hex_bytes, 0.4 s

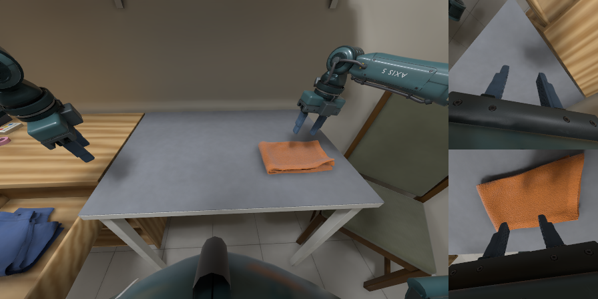R 270 300 438, -14 99 -1, 99 14 6, 51. L -352 263 298, 0 98 20, -62 -16 77, 49. Base. Head -3 41. Camera 605, 0 66 75, 100 0 0

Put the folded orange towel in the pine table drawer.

7FC6488A46A08027FD81B8008008008008008008ED800800800800800
